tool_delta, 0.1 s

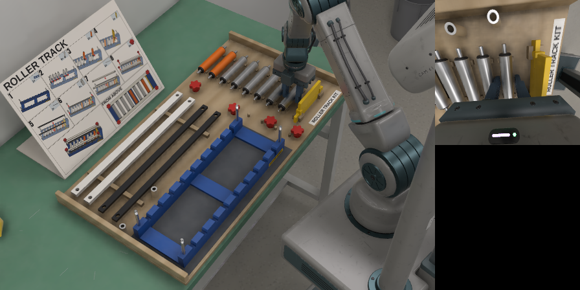R 171 1241 1258, 0 100 0, 81 0 -59, 31. Base. Camera 2088, -3 76 65, 100 4 0

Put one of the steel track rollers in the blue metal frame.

R500500500500500500469 B500500500
